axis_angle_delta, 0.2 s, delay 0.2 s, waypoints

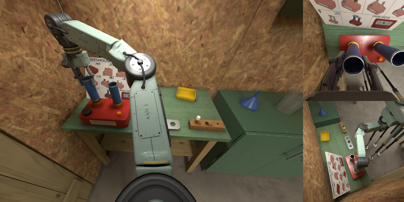R 696 383 1043, 0 0 -100, 1 -100 0, 48. Base. Head 5 43. Camera 239 7 1353, 73 6 -68, 9 -100 0

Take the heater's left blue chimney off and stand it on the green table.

position: 0.0 0.0 1.5; rotation: 0.29 0.12 -0.95 0.5; gripper: 3.7
base: 0.0 0.0 0.0
